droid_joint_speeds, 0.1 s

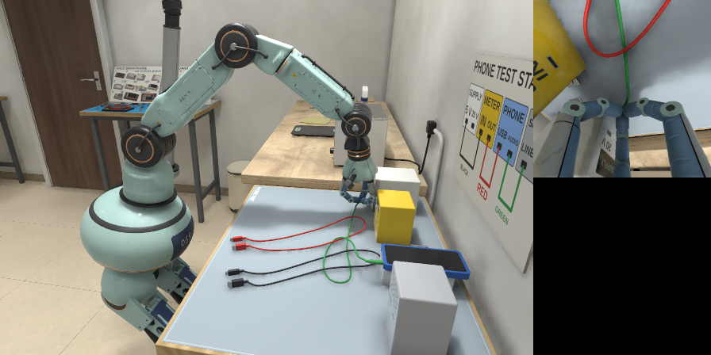R joints -4 31 87 13 45 -136, 566 80 35, 13 17 -98, -67 74 4, 1, tips 0 -8 133, 8 6 133, -7 4 130. Torso joints 214. Base. Camera 510 -870 489, -21 90 -38, 97 22 -2

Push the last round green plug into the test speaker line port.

[-0.02, -0.09, 0.11, -0.05, 0.03, 0.15, 1.00, 0.000, 0.000, 0.000, 0.000, 0.000, 0.000, 0.000, 0.000, 0.000, 0.000, 0.000, 0.000, 0.00]
